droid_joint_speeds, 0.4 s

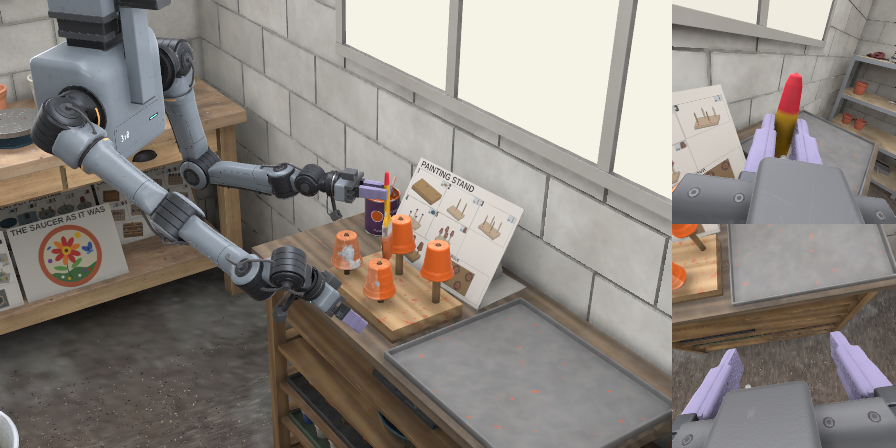R joints 57 1 48 46 -43 -88 -44, 734 -298 1177, 38 52 -76, 80 -59 0, 94. L joints 3 7 -9 100 9 -13 6, 650 230 1199, 100 -1 1, -1 -100 0, 20. Torso joints 725. Base. Camera 1303 -1848 2300, -31 82 -48, 94 35 -1

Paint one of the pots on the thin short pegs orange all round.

[0.00, 0.00, 0.00, 0.00, 0.00, 0.00, 0.00, 0.00, -0.01, 0.17, 0.23, 0.38, -0.22, -0.27, 0.29, 1.00, 0.000, 0.000, 0.000, 0.000]
